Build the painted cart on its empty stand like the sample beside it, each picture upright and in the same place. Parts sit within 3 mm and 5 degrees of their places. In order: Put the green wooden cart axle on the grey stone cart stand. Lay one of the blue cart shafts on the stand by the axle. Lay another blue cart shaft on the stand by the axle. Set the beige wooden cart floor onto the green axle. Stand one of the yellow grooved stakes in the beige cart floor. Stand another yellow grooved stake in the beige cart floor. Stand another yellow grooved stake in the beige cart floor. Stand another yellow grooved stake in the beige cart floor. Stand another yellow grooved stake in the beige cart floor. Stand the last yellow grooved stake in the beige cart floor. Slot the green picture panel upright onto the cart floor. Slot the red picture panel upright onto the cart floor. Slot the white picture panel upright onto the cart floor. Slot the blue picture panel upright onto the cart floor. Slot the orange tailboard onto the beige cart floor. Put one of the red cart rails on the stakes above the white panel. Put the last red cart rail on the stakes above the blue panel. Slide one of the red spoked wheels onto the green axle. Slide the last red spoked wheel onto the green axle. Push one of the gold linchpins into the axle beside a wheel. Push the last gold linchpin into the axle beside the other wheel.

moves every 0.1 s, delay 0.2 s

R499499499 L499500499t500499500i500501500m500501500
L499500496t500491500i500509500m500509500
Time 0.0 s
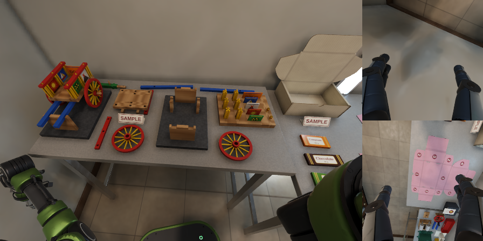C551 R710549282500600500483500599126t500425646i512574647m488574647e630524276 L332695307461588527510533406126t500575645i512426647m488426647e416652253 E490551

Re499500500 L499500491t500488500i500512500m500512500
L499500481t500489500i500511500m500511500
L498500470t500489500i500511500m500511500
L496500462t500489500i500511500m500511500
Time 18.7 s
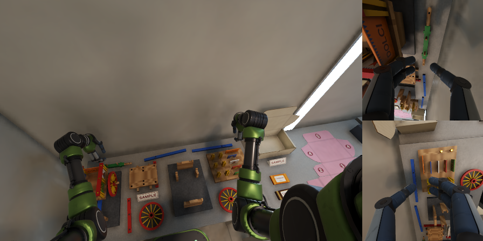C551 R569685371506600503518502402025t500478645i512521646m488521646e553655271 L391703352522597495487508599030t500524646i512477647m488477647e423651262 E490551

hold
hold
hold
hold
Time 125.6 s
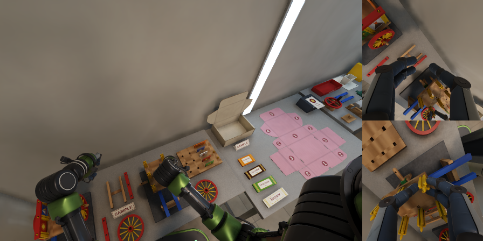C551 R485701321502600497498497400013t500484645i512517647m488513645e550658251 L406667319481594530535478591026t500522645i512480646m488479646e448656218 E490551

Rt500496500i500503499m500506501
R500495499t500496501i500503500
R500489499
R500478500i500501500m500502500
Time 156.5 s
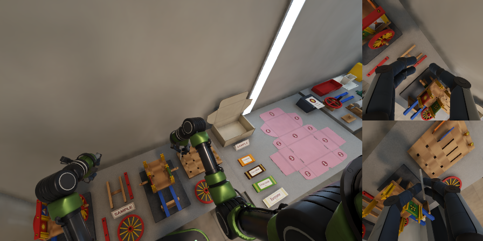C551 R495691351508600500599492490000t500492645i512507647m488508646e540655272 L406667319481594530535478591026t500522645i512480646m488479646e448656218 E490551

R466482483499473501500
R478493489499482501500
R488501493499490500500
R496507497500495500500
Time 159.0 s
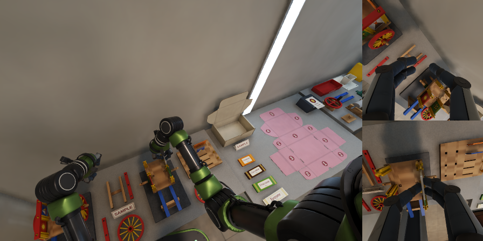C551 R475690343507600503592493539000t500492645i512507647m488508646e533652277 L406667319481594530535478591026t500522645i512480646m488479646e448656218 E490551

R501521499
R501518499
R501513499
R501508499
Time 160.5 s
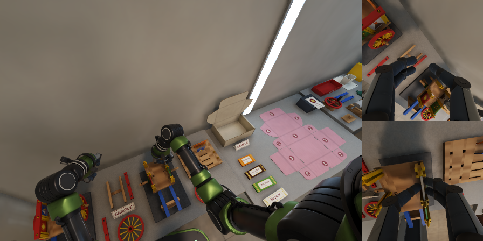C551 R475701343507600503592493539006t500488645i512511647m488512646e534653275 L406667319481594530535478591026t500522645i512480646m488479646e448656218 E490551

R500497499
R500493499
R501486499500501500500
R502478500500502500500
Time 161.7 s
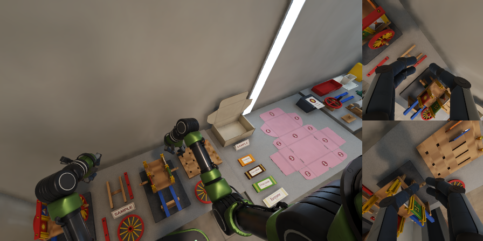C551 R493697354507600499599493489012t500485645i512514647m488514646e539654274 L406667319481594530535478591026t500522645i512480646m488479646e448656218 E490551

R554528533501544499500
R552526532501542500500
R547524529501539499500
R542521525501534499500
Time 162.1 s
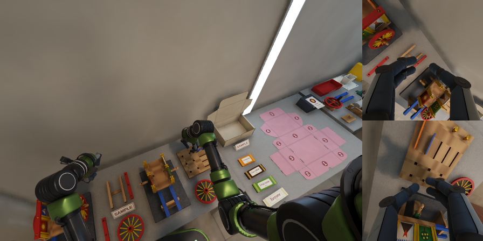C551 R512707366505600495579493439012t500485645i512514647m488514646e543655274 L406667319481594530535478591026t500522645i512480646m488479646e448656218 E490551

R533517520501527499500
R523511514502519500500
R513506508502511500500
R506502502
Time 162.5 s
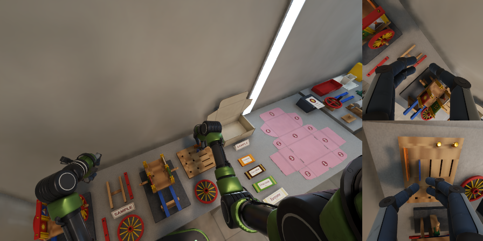C551 R526714375502600494549493413012t500485645i512514647m488514646e545654277 L406667319481594530535478591026t500522645i512480646m488479646e448656218 E490551

R502500500
R501500499500500499500
R500500499
hold
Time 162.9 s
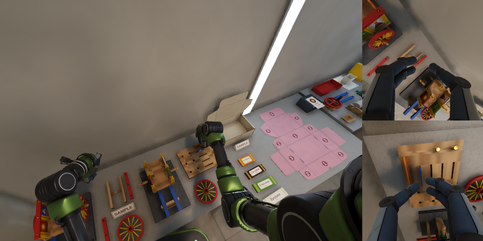C551 R528715376502600495543495410012t500485645i512514647m488514646e546654277 L406667319481594530535478591026t500522645i512480646m488479646e448656218 E490551

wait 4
R499499499
hold
hold
hold
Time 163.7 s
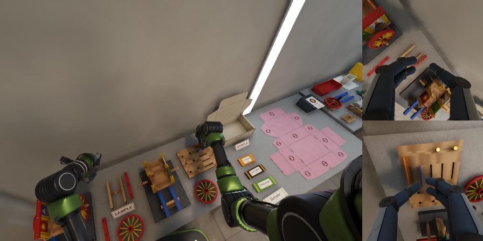C551 R528715376503600495543494410012t500485645i512514647m488514646e545654277 L406667319481594530535478591026t500522645i512480646m488479646e448656218 E490551

R500504499
R500509499
R501518499
R501525500
R500528500
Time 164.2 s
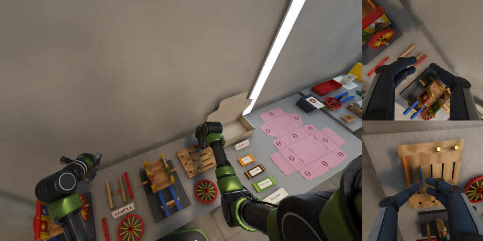C551 R528717376503600495543494410012t500485645i512514647m488514646e545654278 L406667319481594530535478591026t500522645i512480646m488479646e448656218 E490551

R500526500
R500518499
R500511499t500504500i500495500m500497500
Rt500505500i500494500m500496500
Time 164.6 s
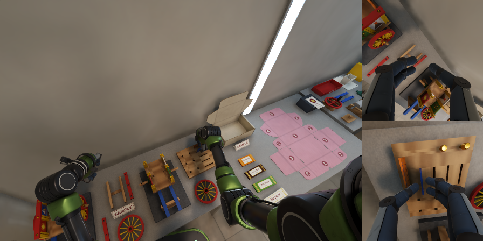C551 R528726376503600494543494410012t500485645i512514647m488514646e545653279 L406667319481594530535478591026t500522645i512480646m488479646e448656218 E490551

R500501499t500505500m500496500
Rt500505500i500494499m500496500
Rt500505500i500494499m500496500
Rt500500499i500499500m500496501
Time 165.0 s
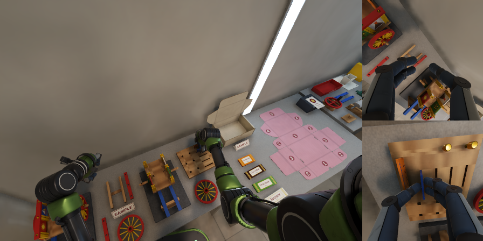C551 R528729376503600495543494410004t500489645i512510647m488511646e545653280 L406667319481594530535478591026t500522645i512480646m488479646e448656218 E490551

Rt500502499i500498499m500499500
Rt500507497i500494498m500497498
Rt500512495i500491496m500493496
Rt500514493i500489495m500491495
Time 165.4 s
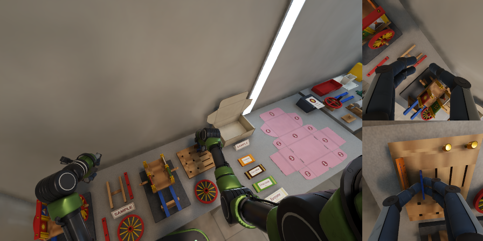C551 R528729376503600495543494410002t500490646i512508647m488509647e545653280 L406667319481594530535478591026t500522645i512480646m488479646e448656218 E490551

Rt500513494
R500497499i500489495
R500494499t500512495
R500486499
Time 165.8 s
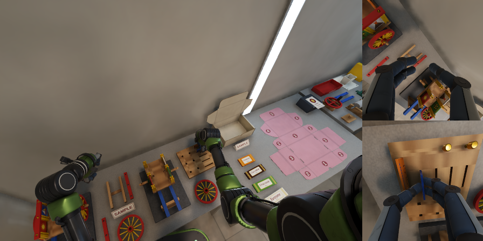C551 R528729376503600495543494410000t500492645i512508647m488508646e545653280 L406667319481594530535478591026t500522645i512480646m488479646e448656218 E490551

R500479499
R498469498500499500500
R495463496500497500500
R484459489500490500500
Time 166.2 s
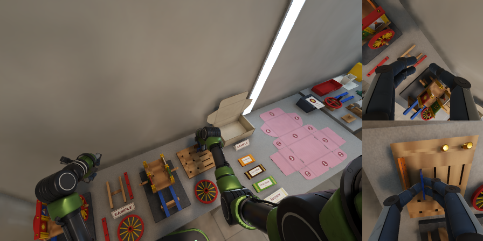C551 R528725376503600495543494410000t500492645i512508647m488509646e545653279 L406667319481594530535478591026t500522645i512480646m488479646e448656218 E490551

R471458481499482500500
R457459473499474500500
R448459468499469500500
R444460465500466500500
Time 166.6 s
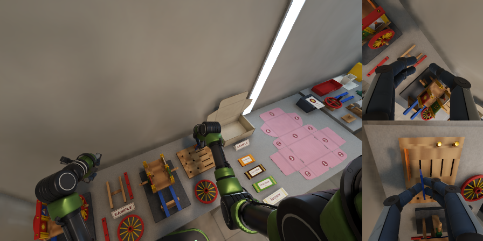C551 R523712373503600495553494415000t500492645i512508647m488509646e545654275 L406667319481594530535478591026t500522645i512480646m488479646e448656218 E490551

R443460464500465500500
R443460464499464500500
R443460465499464500500
R442461465499464500500
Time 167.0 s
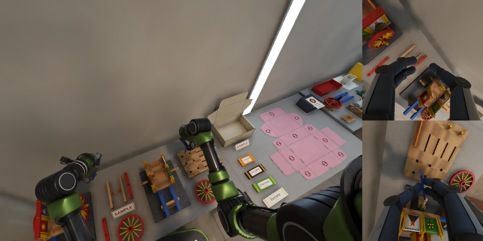C551 R504697362506600497581494442000t500492645i512508647m488509646e542655272 L406667319481594530535478591026t500522645i512480646m488479646e448656218 E490551

R441464464499464500500
R439471462499463500500
R439479462499463500500
R442488464499465501500
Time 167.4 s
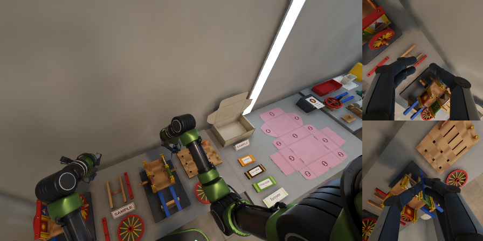C551 R484684350507600500598493482000t500492645i512508647m488509646e536654275 L406667319481594529535478591026t500522645i512480646m488479646e448656218 E490551

R447495467499468501500
R458501473499474501500
R469504479499480500500
R482508487499488500500
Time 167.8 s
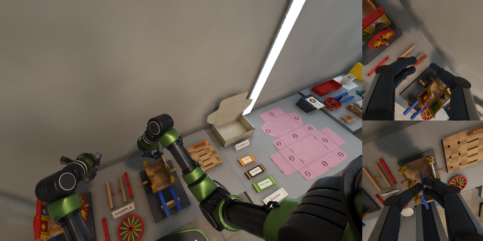C551 R463678338507600502597492525000t500492645i512508647m488509646e527651278 L406667319481594530535478591026t500522645i512480646m488479646e448656218 E490551

R491509493500494501500
R497509497500498501500
R500508499
R501505499
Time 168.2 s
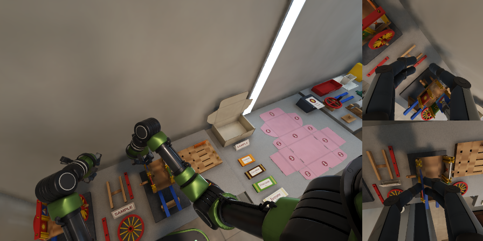C551 R454681332507600503590492543000t500492645i512508647m488509646e523650278 L406667319481594530535478591026t500522645i512480646m488479646e449656218 E490551

R501503499t500511495i500488494
R501501499
hold
hold
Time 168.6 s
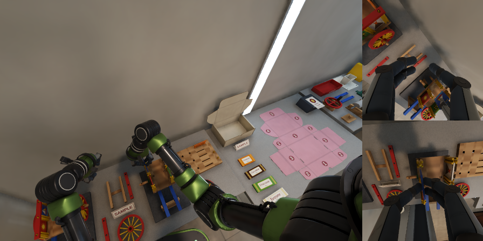C551 R454683332506600503590493543000t500492645i512508647m488509646e524650278 L406667319481594530535478591026t500522645i512480646m488479646e448656218 E490551

hold
hold
R502499499
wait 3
R501501500500502500500
R500502501501504499500
R500505501501504499500
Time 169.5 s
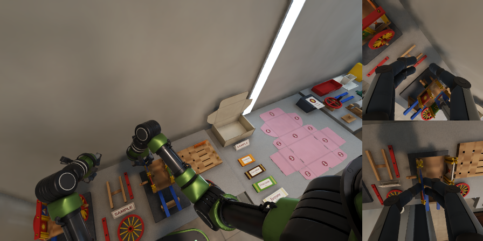C551 R454683332506600503590493543000t500492645i512507647m488509646e524650278 L406667319481594530535478591026t500522645i512480646m488479646e448656218 E490551

R499507500501503500500
R500509499500502500500
R501512499
R501515499
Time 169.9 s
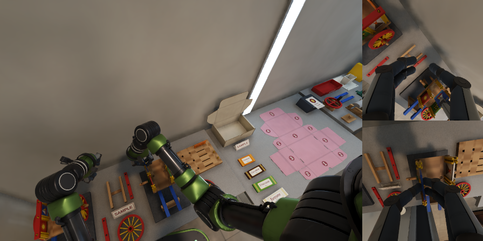C551 R454685333507600504592492539000t500492645i512507647m488509646e524650277 L406667319481594530535478591026t500522645i512480646m488479646e448656218 E490551

R501519499
R501522499
R501523499
R501522499
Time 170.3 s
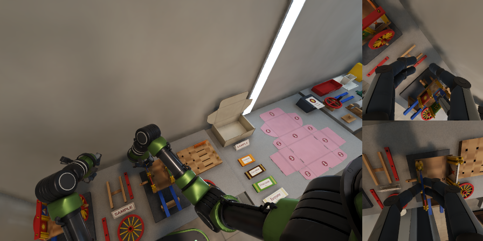C551 R454690333508600503592492538000t500492645i512507647m488509646e524651277 L406667319481594530535478591026t500522645i512480646m488479646e448656218 E490551

R501519499
R501514499
R501509499
hold
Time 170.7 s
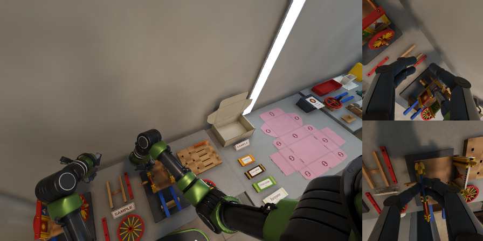C551 R454698333508600503592492538000t500492645i512507647m488509646e525651276 L406667319481594530535478591026t500522645i512480646m488479646e448656218 E490551

hold
hold
Rt500505498i500494498m500495498
Rt500500499i500499500m500499500
Rt500499500i500501500m500501500
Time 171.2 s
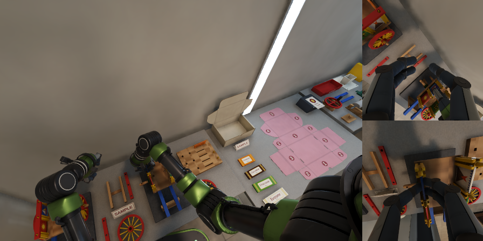C551 R454701333507600503592492538000t500492645i512508647m488509646e526651276 L406667319481594530535478591026t500522645i512480646m488479646e448656218 E490551

Rt500498500i500503500m500503500
Rt500497500i500504500m500504500
Rt500495500i500506500m500505500
Ri500504500m500503500
Rt500497500
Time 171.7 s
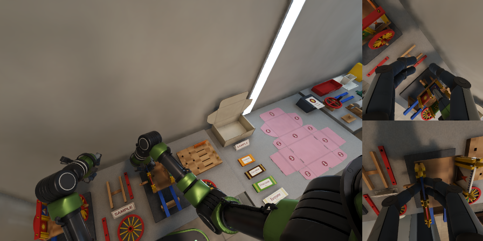C551 R454701333507600503592492538006t500489645i512511647m488512646e526651275 L406667319481594530535478591026t500522645i512480646m488479646e448656218 E490551

hold
hold
R501497499
R501493499
R501486500500501500500
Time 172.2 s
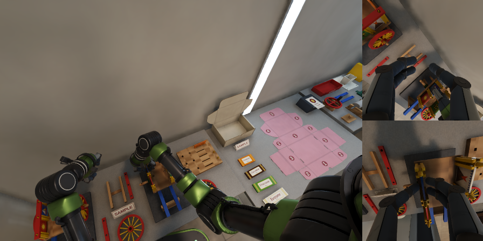C551 R454701333507600503592492538012t500485645i512514647m488514646e526651275 L406667319481594530535478591026t500522645i512480646m488479646e448656218 E490551

R502477501500502500500
R510473507500507500500
R523473515500513500500
R538478526500522500500
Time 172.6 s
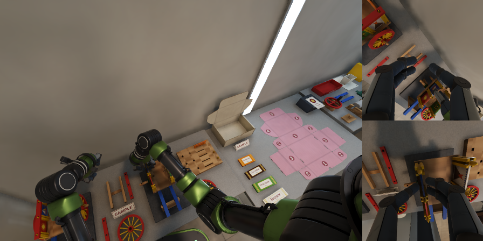C551 R454697333507600503592492537012t500485645i512514647m488514646e525651276 L406667319481594530535478591026t500522645i512480646m488479646e448656218 E490551

R550484535500529500500
R558492540500533500500
R560501542500534500500
R560511542501534500500
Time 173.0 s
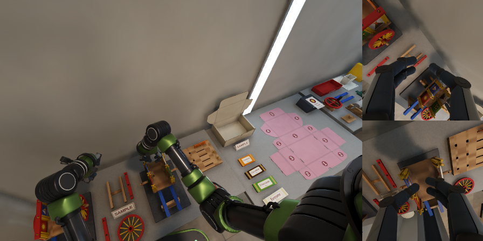C551 R465688341508600501599492515012t500485645i512514647m488514646e530652277 L406667319481594530535478591026t500522645i512480646m488479646e449656218 E490551

R558520541501533500500
R557527539501533500500
R557530539501533500500
R557532539501533500500
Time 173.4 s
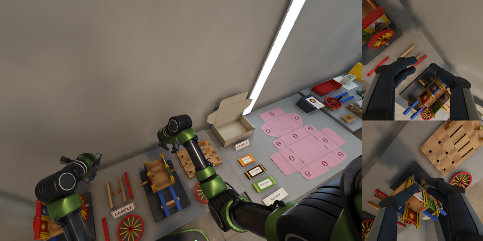C551 R485691356507600498596493474012t500485645i512514647m488514646e536653277 L406667319481594530535478591026t500522645i512480646m488479646e448656218 E490551

R556532540501532500500
R554531539501531500500
R551529536501529500500
R546526531501526499500
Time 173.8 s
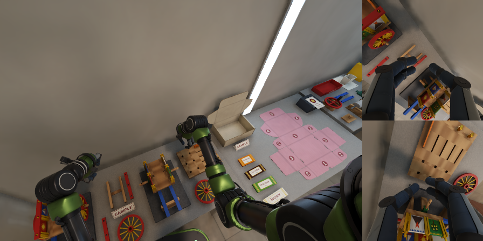C551 R506702370505600495578493438012t500485645i512514647m488514646e541653279 L406667319481594530535478591026t500522645i512480646m488479646e448656218 E490551

R539522527501522499500
R530517521501517499500
R520511515501512500500
R512506508501507500500
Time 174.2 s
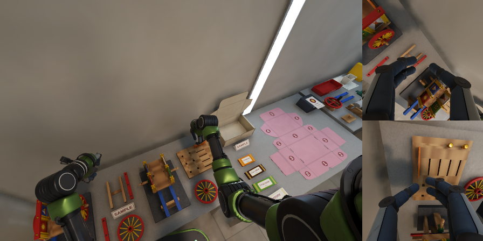C551 R522712382503600494554493416012t500485645i512514647m488514646e543651285 L406667319481594530535478591026t500522645i512480646m488479646e448656218 E490551

hold
hold
hold
hold
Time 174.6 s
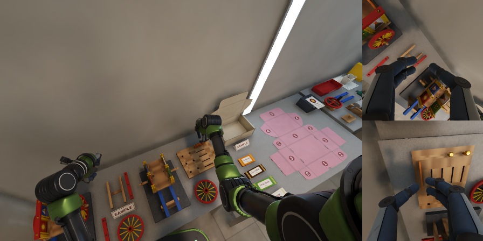C551 R528715386502600494544494410012t500485645i512514647m488514646e544650288 L406667319481594530535478591026t500522645i512480646m488479646e448656218 E490551

hold
hold
R499500499
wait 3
R500503499
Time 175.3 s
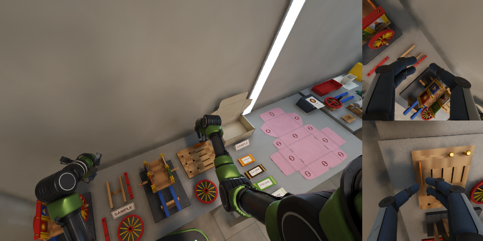C551 R528715386502600494544494410012t500485645i512514647m488514646e544650288 L406667319481594530535478591026t500522645i512480646m488479646e448656218 E490551

R500509499
R500518499500501500500
R500525500
R500528499
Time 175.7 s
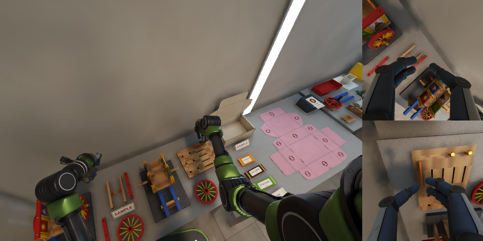C551 R528717386502600494544494410012t500485645i512514647m488514646e544650288 L406667319481594530535478591026t500522645i512480646m488479646e448656218 E490551

R500526499
R500519499
R500511499t500503500i500495499m500496500
Rt500504500i500494500
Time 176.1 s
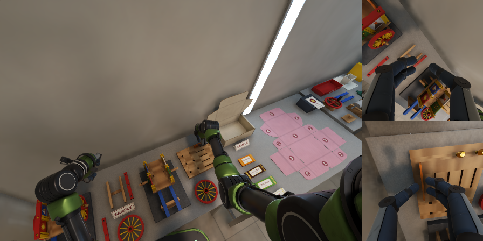C551 R527727386502600494543493410012t500485645i512514647m488514646e544649290 L406667319481594530535478591026t500522645i512480646m488479646e448656218 E490551

Rt500504500m500496500
Rt500504500i500495500m500495500
Rt500504500i500495500
Rt500502500i500499499m500495500
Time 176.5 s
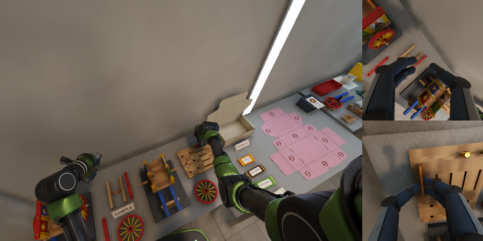C551 R527729386502600494543494410004t500489645i512509647m488511646e544649290 L406667319481594530535478591026t500522645i512480646m488479646e448656218 E490551

Ri500498499m500499500
Rt500506497i500495497m500497498
Rt500510495i500491496m500493496
Rt500513494i500489496m500491496
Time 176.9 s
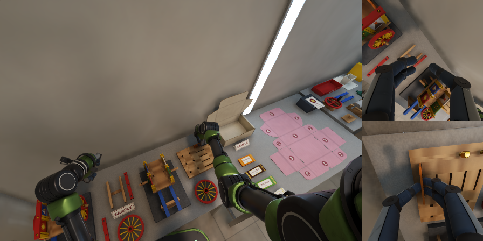C551 R527729386502600494543494410001t500490646i512508647m488508647e544649290 L406667319481594530535478591026t500522645i512480646m488479646e448656218 E490551

Rt500511495i500489496m500491496
R501497499
R500493500
R500485500
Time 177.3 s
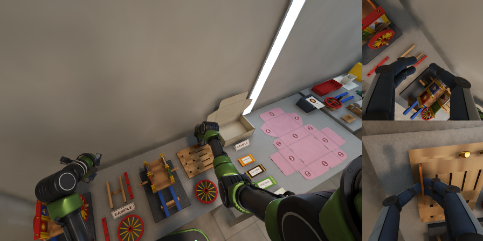C551 R527729386502600494543494410000t500491645i512507647m488508646e544649290 L406667319481594530535478591026t500522645i512480646m488479646e448656218 E490551

R500477499500499499500
R499469499500497499500
R497464499501494498500
R492467498502485496500
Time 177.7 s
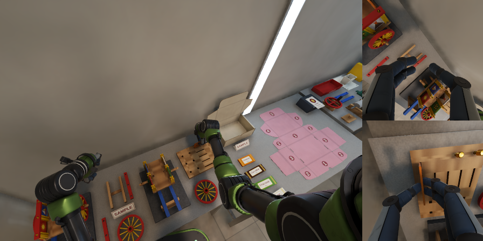C551 R528723386503600494543494410000t500491645i512507647m488507646e544649289 L406667319481594530535478591026t500522645i512480646m488479646e448656218 E490551

R486474497504475493500
R481481497505465491500
R478484497506459489500
R477486496506456489500
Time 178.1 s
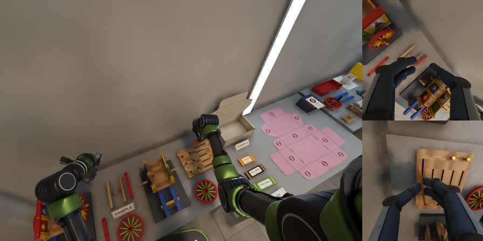C551 R524713386510600499561493421000t500491645i512507647m488507646e543650287 L406667319481594530535478591026t500522645i512480646m488479646e448656218 E490551

R477487495506455488500
R478487495506455488500
R478488494506455488500
R478488494506455489500
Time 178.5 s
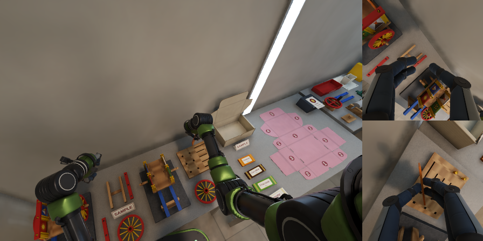C551 R517708385521597515592486462000t500491645i512507647m488507646e541650286 L406667319481594530535478591026t500522645i512480646m488479646e448656218 E490551

R479488493506455489500
R480487493506455489500
R480487492505455488500
R480487492505456488500
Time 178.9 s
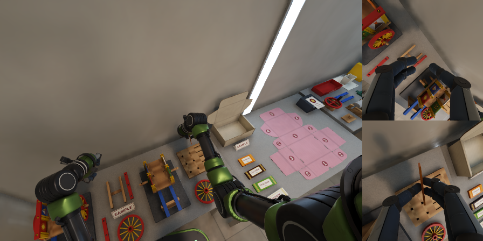C551 R509704384521592534595473514000t500491645i512507647m488507646e539651284 L406667319481594530535478591026t500522645i512480646m488479646e448656218 E490551

R481487492506456488500
R481487492506455488500
R482487491506455488500
R481487490505455488500
